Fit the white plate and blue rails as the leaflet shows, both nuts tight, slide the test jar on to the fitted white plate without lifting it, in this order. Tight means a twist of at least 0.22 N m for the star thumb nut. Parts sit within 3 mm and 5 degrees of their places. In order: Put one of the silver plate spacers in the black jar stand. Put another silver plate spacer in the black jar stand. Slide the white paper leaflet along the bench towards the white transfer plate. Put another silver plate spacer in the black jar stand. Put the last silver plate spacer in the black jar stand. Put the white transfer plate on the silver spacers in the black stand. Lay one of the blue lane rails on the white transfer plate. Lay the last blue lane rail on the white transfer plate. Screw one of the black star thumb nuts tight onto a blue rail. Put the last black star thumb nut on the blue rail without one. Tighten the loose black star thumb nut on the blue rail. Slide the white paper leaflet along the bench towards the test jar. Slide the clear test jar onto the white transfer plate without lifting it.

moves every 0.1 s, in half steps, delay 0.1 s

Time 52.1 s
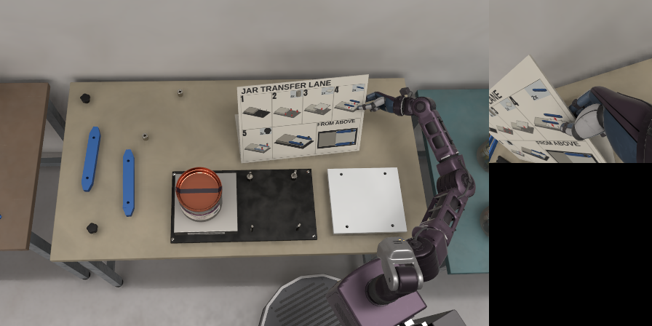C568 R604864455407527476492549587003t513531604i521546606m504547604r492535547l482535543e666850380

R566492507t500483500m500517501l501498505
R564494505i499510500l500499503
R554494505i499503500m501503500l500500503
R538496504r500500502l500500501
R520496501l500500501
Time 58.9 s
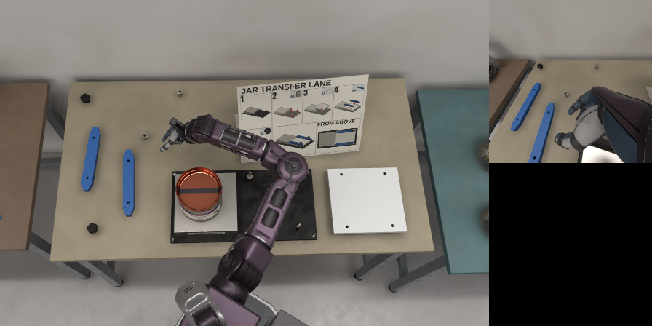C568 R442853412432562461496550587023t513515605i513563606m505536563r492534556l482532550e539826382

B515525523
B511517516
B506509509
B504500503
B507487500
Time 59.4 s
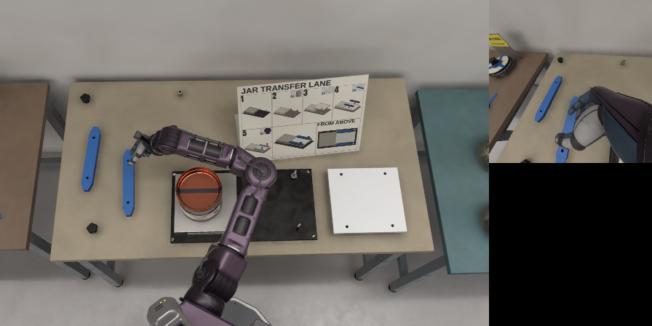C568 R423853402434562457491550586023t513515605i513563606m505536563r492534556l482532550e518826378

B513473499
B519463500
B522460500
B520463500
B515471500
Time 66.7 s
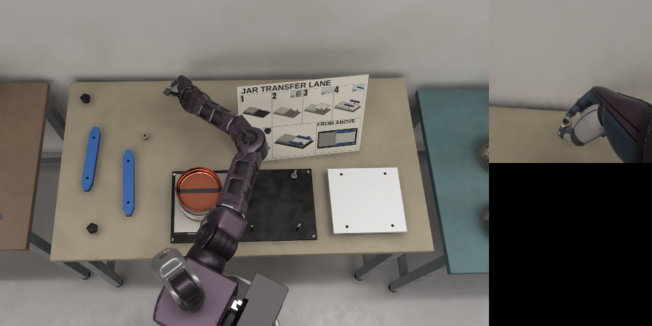C568 R444884478440579512521502598008t514524604i514550605m505538553r491535547l482535543e513835404

R442458427499458502500
R441462423499460502500
R440464421499460502500
R440470418499460502500
R445480421499460502500
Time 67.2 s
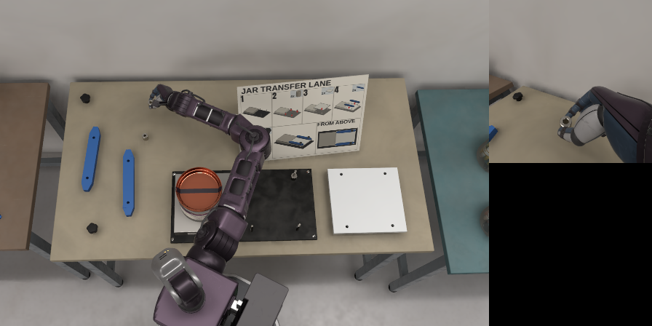C568 R429874460439579490487502599008t514524604i514550605m505538553r491535547l482535543e515831404

R446488425502460501500
R453494436502466501500
R463500446502472501500
R473506459500478500500
R482506471500484500500
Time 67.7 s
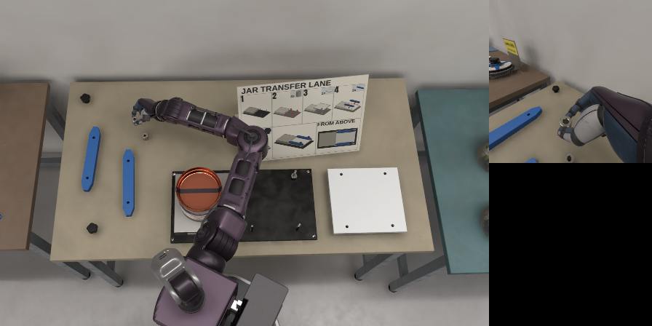C568 R419872445444579475461501592008t514524604i514550605m505538553r491535547l482535543e514832404

R489504484500490500500
hold
R500500497
hold
hold
B500501498
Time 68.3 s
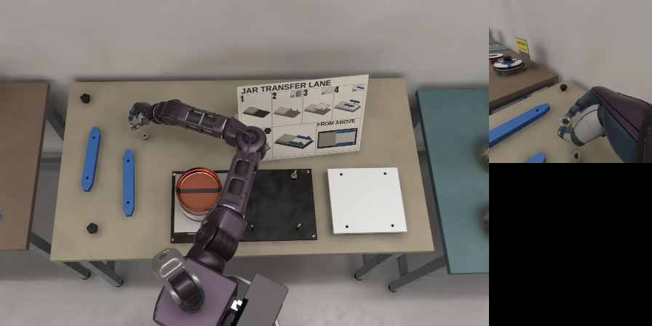C568 R417873441446579470453501589008t514524604i514550605m505538553r491535547l482535543e512834404

B501504494
B502508487
B503511479
B504515472
B505519465
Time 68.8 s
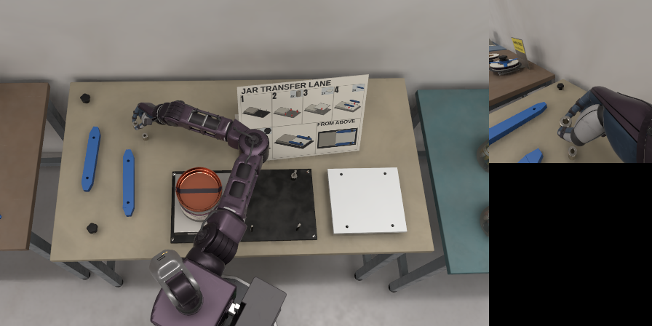C568 R420874441445579472457501590008t514524604i514550605m505538553r491535547l482535543e515834401

Rt503516495i501486495r500501499 B506523459
B507526453
B508529447
B509532442
B510535437
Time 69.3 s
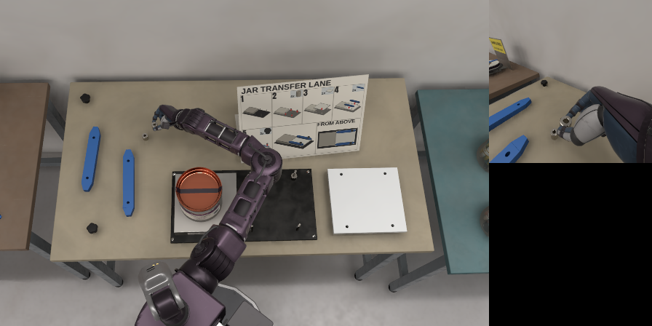C568 R438873440441579482472501596008t515524604i513551605m505538553r491536547l482535543e524834385

Rt500515495 B511538431
B512539429
B513542424
B513543422
B513544420
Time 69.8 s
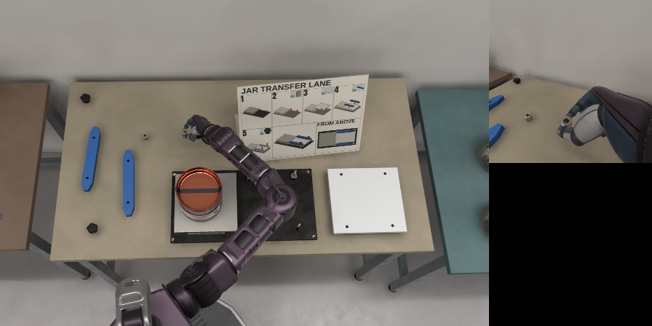C568 R464873433438579498499501600008t515525604i513551606m505538553r491536547l482535543e532834357

B514544419
B515546416
B515546416
B514546416
Rt500514496 B514544419
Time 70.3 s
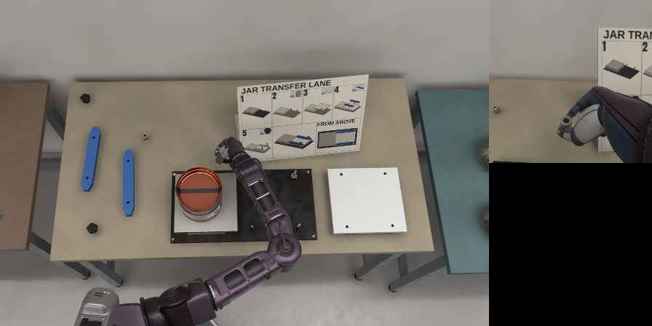C568 R488873418440579515526501596007t515525604i513551606m505538553r491536547l482535543e532834322

R500500500 B514544419
B513542422
B512541425
B512539428
B511537432
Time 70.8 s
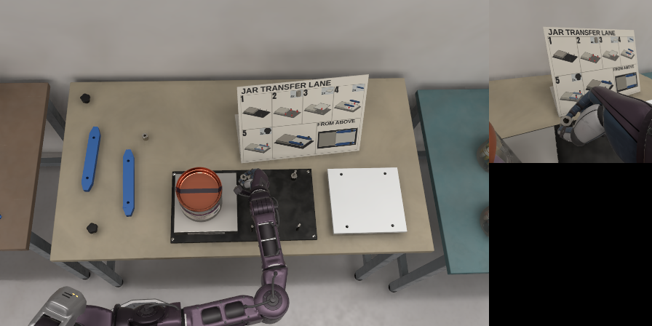C568 R510873392449579534557501582008t514524604i513551606m505538553r491536547l482535543e522833290

B510536435
B509533441
B509530446
Rt500515495i503485494 B508526452
B506522459
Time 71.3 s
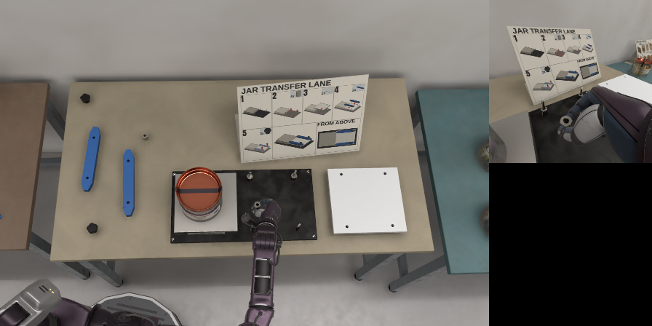C568 R519873371457579545573501568008t514524604i513551606m505538553r491536547l482535543e508834268

B505520464
B504516471
B503512478
B502508486
B501504493
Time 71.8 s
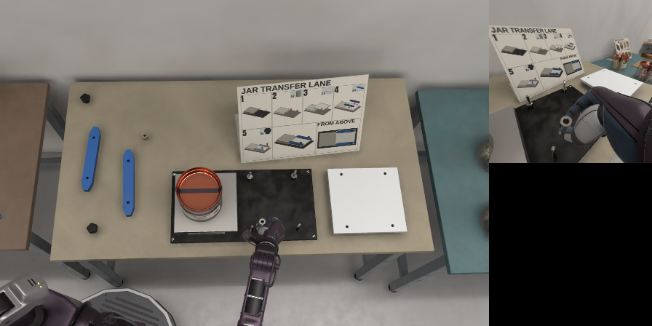C568 R523873358464579550582501557008t513524604i514551605m505538553r491536547l482535543e498834258

hold
hold
hold
hold
R480504506500494500500
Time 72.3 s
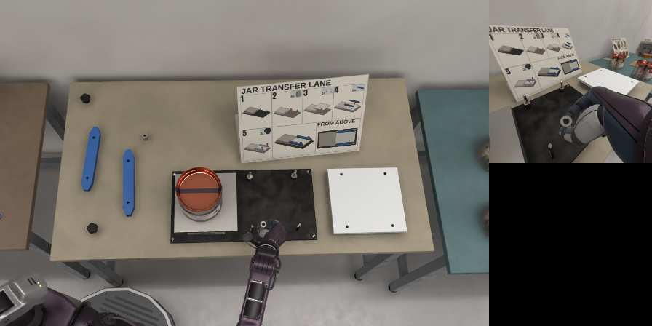C568 R524874356465579551583501555008t513524604i514551605m505538553r491536547l482535543e497834257

R468510511500486500500
R463516512500482500500
R469518512501484499500t503515496
R478516509500488497500
R483514506501490499500
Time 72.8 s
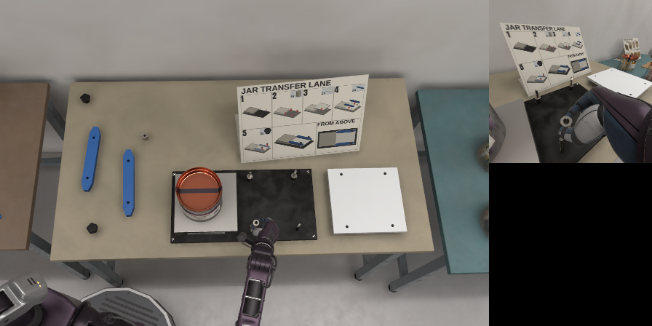C568 R518876358460579547577501564008t513524604i514551605m505538553r491536547l482535543e497835258

R490506504500494500500
hold
R497498500
hold
hold
R497502500t501515495i502485494
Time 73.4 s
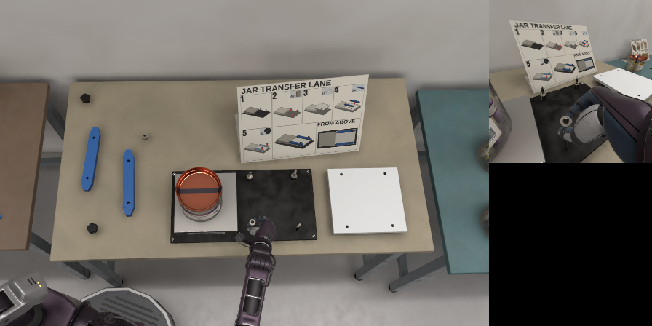C568 R516878359458579545574501567008t514524604i514551605m505538553r491536547l482535543e497836259

R500506500
R501508499
R501508499
R499510499
R497512500
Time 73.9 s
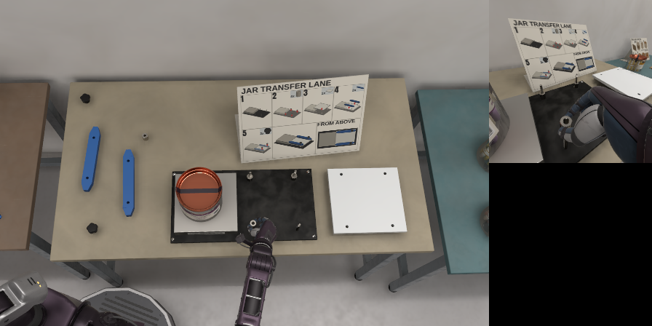C568 R516880358458579545574501567008t513524604i514551605m505538553r491536547l482535543e497837259

R497516500
R499520501
R497528500
R497536500
R497542500
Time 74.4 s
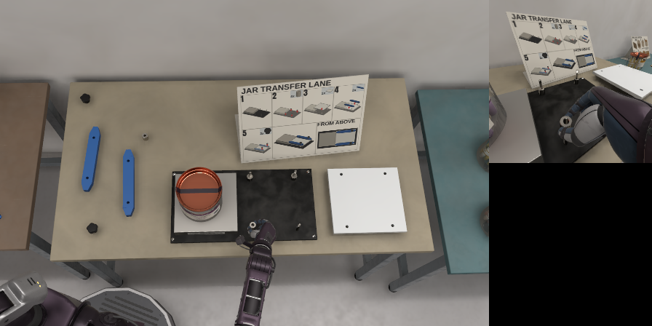C568 R516886358458579545574501567008t513524604i514550605m505538553r491536547l482535543e497839260

R497544500
R497542500
R499534501
R497528500
R497518500
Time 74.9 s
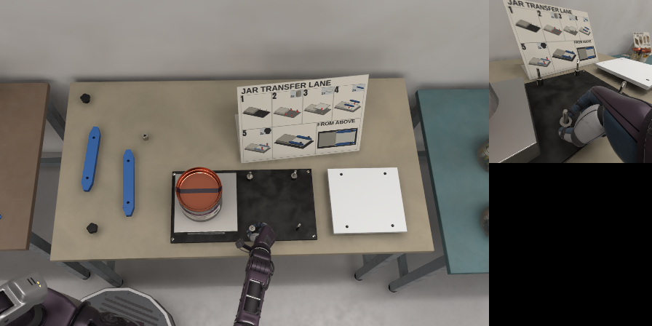C568 R516895358458579545574501567008t513524604i514550605m505538553r491536547l482535543e497843261

R497512500
hold
hold
hold
Rt500507498i500492497
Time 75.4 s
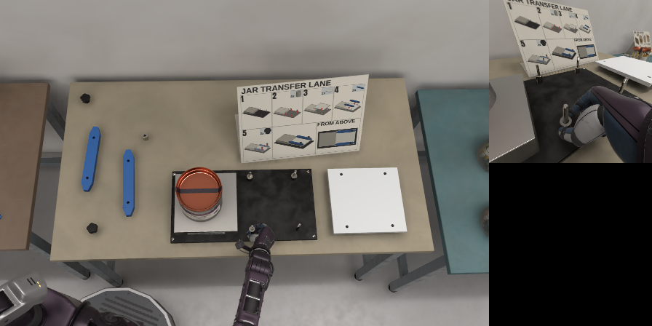C568 R516898358458579546574501567008t513524604i514551605m505538553r491536547l482535543e497845262

R497502500t500499500i500499500
Rt500498500i500502500
R499498499t500496500i501504500
R510476487t500490500i500512500m500499502r500500501l500500501
R521448476t500490500i499513500m500500505r500498505l500498504
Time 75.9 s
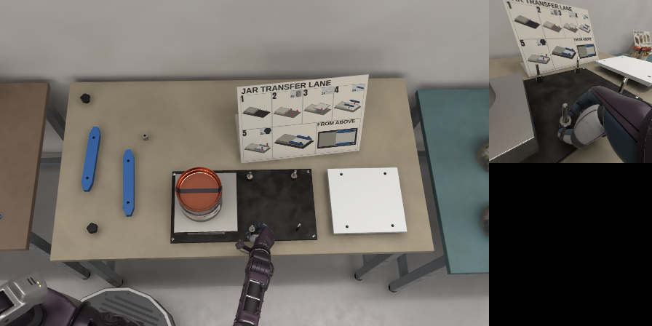C568 R517898358458579545574501567013t513521604i514554605m505538553r491536547l482535543e497845262

R519418474504498501500t500495500i499509500m500500505r500499504l500499503
R508402486510498501500i499503500m500500505r500499506l501499505
R485400510516498501500i499500500m500500505
R465402533521498504500m500499504r500499504l501499503
R450410546523498505500l500499502
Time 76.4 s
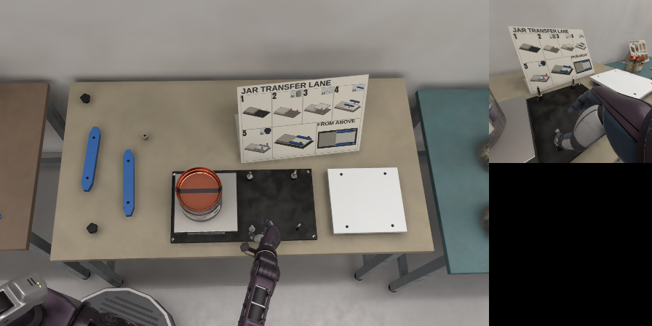C568 R519880355458576550574497567024t513514604i513564605m505537560r491534553l482533548e497835256

R444414552521500504500l500500501
R437420554518500504500r500500501l500500501
R433424558516500504500
R429430562516500504500
R426436565513500504500
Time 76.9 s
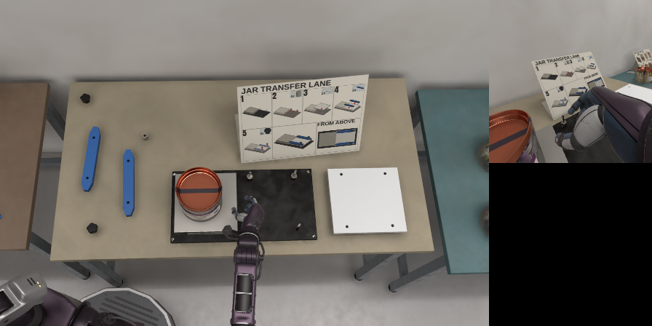C568 R504857369455564562574488567024t513514604i513564605m505536562r492534555l482533550e498835259

R423444565510502504500
R422450567510502504500
R418458568509502503500
R415464571506502503500e486534595
R412474571503504503500e481528598
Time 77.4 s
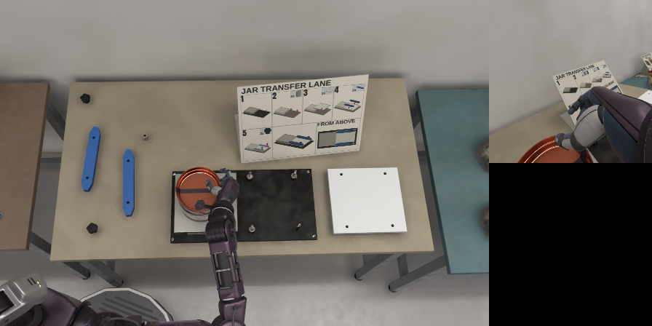C568 R485844386454558567575485564024t513514604i513564605m505536562r492534556l482533550e497845276

R411484572503504503500
R408496572500504503500
R411506572499506501500
R412520571496506501500
R416532567496506501500
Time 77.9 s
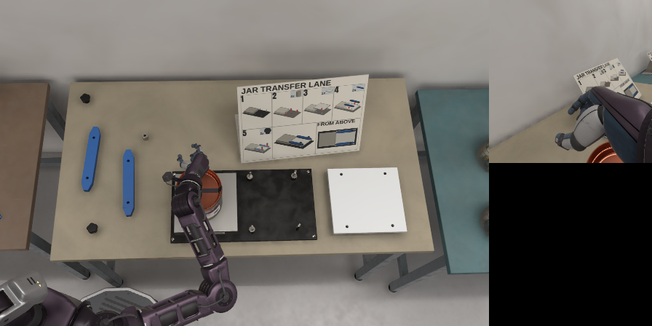C568 R466842402455556569577487562024t513514604i513564605m505536562r492534556l482533550e489852302

R416544564493506502500e443522576
R421556560493508502500e442522566
R426566554492508500500
R433574549489508500500
R437582545489508500500
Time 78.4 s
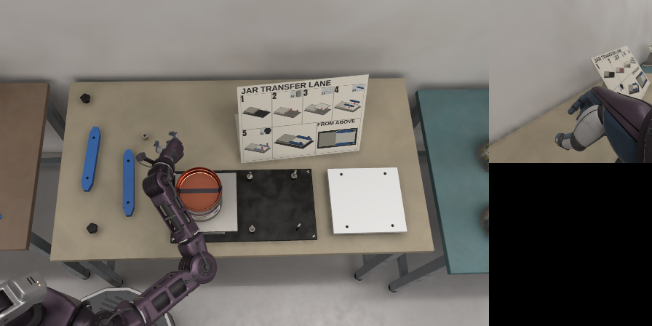C568 R445856420458561568581492558024t513514604i513564605m505536562r492534556l482533550e475859320

R441588541489508500500
R450592535489506500500
R455590529489506500500e448522522
R464582523490506499500e454518519
R471570519491506497500e459514516
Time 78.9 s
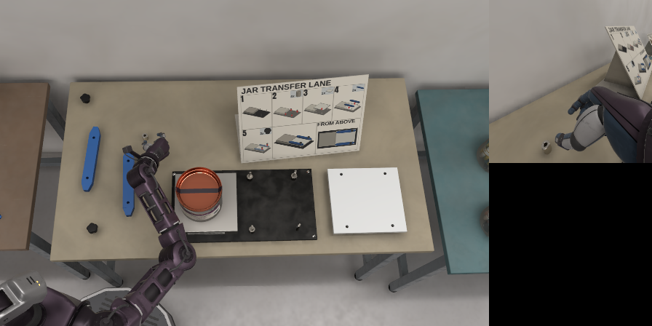C568 R432878429462567563585498553024t513514604i513564605m505536562r492534556l482533550e460866329

R479556513493504499500
R485540507
R489520503497502500500
R494506500
R499498499500500500500
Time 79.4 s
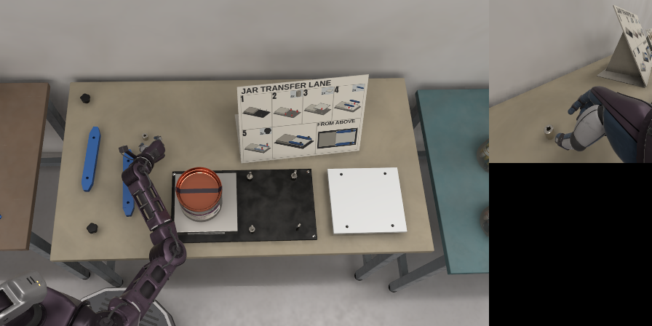C568 R428889432464570561586500551024t513514604i513564605m505536562r492534556l482533550e452869331

R499498499
R499498499
R493508507
R483526523
R477538536
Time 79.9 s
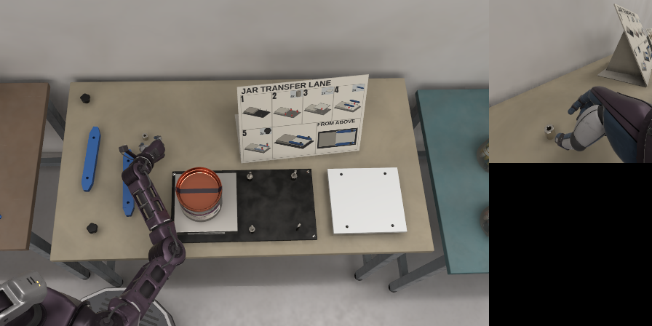C568 R428890433463570561586500551024t513514604i513564605m505536562r492534556l482533550e451869332

R475542540
R479536533
R483528523
R489518514
hold
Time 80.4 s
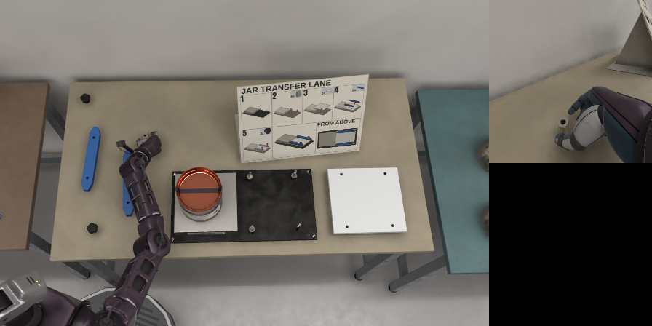C568 R423900441463570561586500552024t513514604i513564605m505536562r492534556l482533550e440867337

hold
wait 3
Rt500505500i500495500
hold
Ri500495500
Rt500504500i500494500
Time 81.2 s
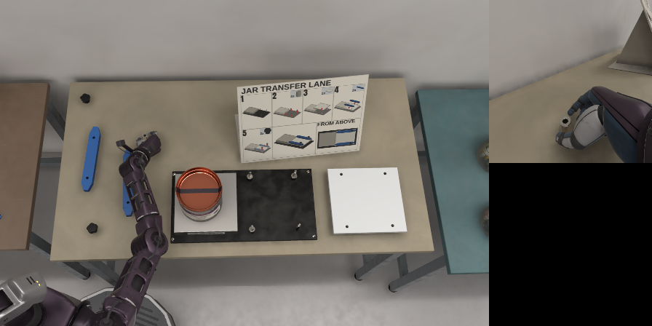C568 R423900442463570561586500551021t513516604i513562606m505536562r492534556l482533550e439867338

Rt500504500i500494500
Ri500494500
Rt499504500i500494500
Rt499504500i500494500
Ri500497500
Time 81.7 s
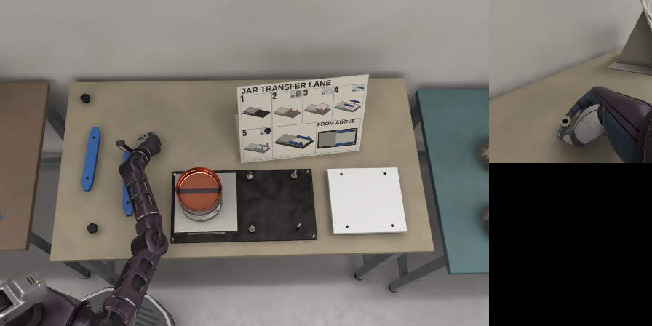C568 R423900442463570561586500551011t513522604i513553606m506536562r492534556l482533550e439867338

Rt500503499i501495498
Rt501509497i502489496m500500498r500500498l500501498
Rt502514495i503484494m500500497l501500498
Rt502515496r500500497
Rt502515496m500500497l501500498
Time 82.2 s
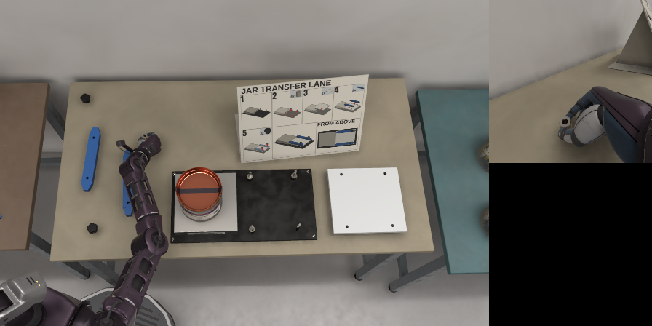C568 R423900442463570561586500551008t513523604i513551605m506536561r492534554l482533549e439867338

R497490497m500500497r500500498
R499478499r500500498l500500498
R499464499
R497452500m500500497r500500498l500500498
R499450499e516482507
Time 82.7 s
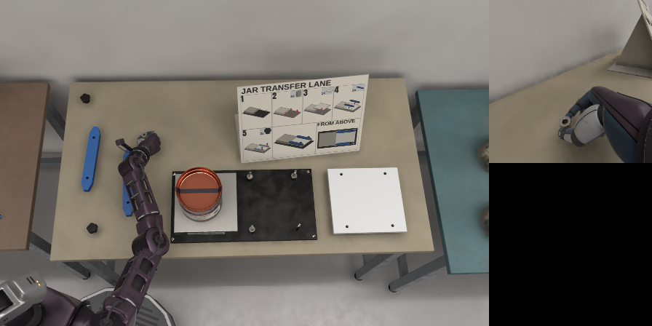C568 R423897442463570561586500551008t513523604i514550605m506536557r492534551l482533546e440866338

R499456499501502501500r500500498l500501498e514482505
R499470499
R496486499500500500500m500501499r500501498
hold
hold
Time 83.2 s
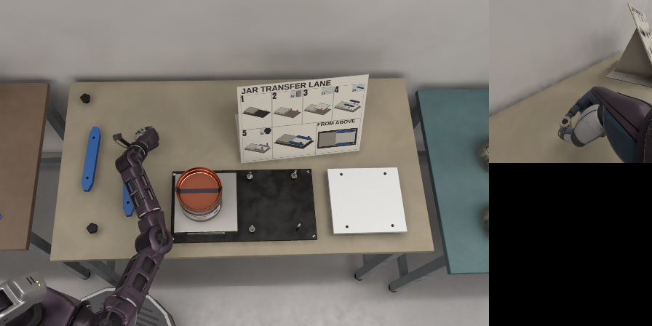C568 R423888442464569562586500551008t513523604i514550605m506537554r492534549l482534544e442863339

R499498499
R500494497
R511470491503498500500
R525440483507498498500
R542418471508498497500
R552406464510496496500
